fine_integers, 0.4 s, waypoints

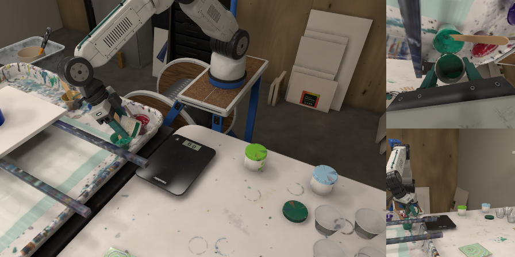R 183 -679 100, 43 25 -87, -50 86 0, 57. Camera 732 -1235 715, -38 67 -63, 87 49 1
18318,-67943,9995,-6872,25431,1793,5692

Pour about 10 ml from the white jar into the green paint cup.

18314,-67941,10019,-6871,25425,1795,4441
